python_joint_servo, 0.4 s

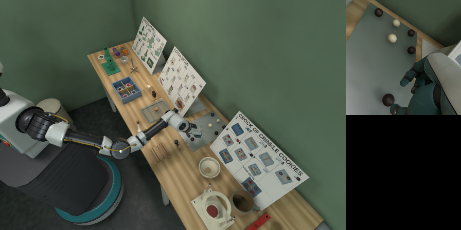R joints 33 53 61 33 -64 21, 481 -707 66, 0 0 -100, 73 -68 0, 20, tips 15 22 124, 16 71 125, 6 43 75, -10 40 67, -22 39 60. Torso joints 295. Base. Camera -116 -880 1072, 53 28 -80, 47 -88 0
arm.servo_j([0.570, 0.932, 1.057, 0.568, -1.114, 0.373])
arm.gripper.move(0.020)
arm.move_thumb(0.015, 0.022, 0.124)
arm.move_index(0.016, 0.071, 0.125)
arm.move_middle(0.006, 0.043, 0.075)
arm.move_ring(-0.010, 0.040, 0.067)
arm.move_little(-0.022, 0.039, 0.060)
torso.move(0.295)
base.move(0.000, 0.000, 0.000)

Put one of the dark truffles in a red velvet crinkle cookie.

arm.servo_j([0.536, 0.912, 1.032, 0.556, -1.041, 0.383])
arm.move_index(0.015, 0.071, 0.125)
arm.move_little(-0.021, 0.040, 0.060)
